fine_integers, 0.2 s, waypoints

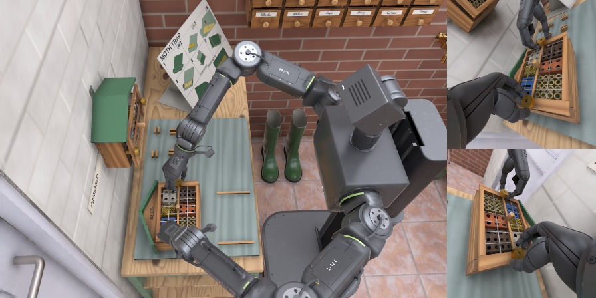R 578 -35 919, 2 3 -100, 65 76 3, 30, tips 12 18 105, 20 61 105, 6 60 105, -8 34 55, -18 33 50. L 581 152 919, 3 -3 -100, -69 73 -4, 17, tips 10 -24 104, 19 -57 105, 5 -49 104, -8 -36 47, -18 -35 43. Base. Camera 457 539 1953, -3 -56 -83, -100 4 1
57840,-3536,91886,10951,29352,512,3012,1243,1818,10469,1951,6132,10544,580,6048,10479,-830,3399,5548,-1765,3318,4998,58136,15183,91936,-11568,29048,-558,1673,1013,-2375,10405,1934,-5721,10545,474,-4896,10361,-817,-3615,4680,-1826,-3471,4303,0,0,0

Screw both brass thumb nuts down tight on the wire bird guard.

57841,-3527,91892,10951,29353,516,2899,1343,1867,10369,1948,6140,10542,584,6055,10476,-836,3403,5482,-1742,3320,5014,58115,15171,91923,-11558,29055,-559,2256,1013,-2023,10403,1929,-6072,10547,474,-5403,10413,-827,-3587,4693,-1783,-3433,4342,-1,-6,2
